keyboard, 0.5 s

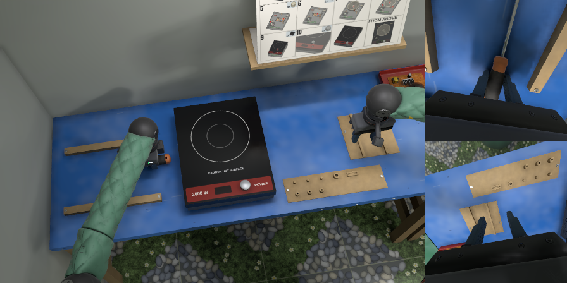R 401 1242 648, 0 100 0, -99 0 -14, 46. L -265 1400 658, -1 100 0, -14 0 99, 32. Base. Camera 1415, -4 89 46, 100 5 0

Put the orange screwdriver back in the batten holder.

L> d1 r9 z12
